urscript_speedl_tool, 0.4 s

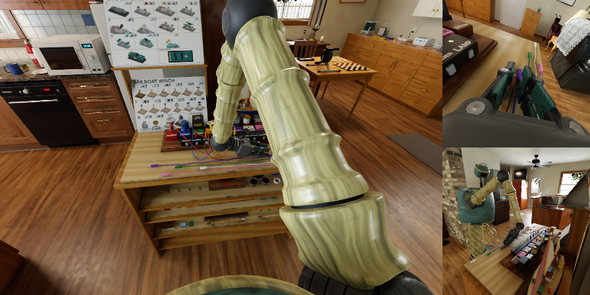R 205 572 674, 91 36 18, 19 1 -98, 17. Base. Head -29 39. Camera 620, 0 64 77, 100 0 0

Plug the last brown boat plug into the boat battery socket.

speedl(in_tool([-0.014, 0.001, 0.008, 0.00, 0.00, 0.00]), a=5)
rq_move(216)
set_base([0.000, 0.000, 0.000])
set_head([0.00, 0.00])
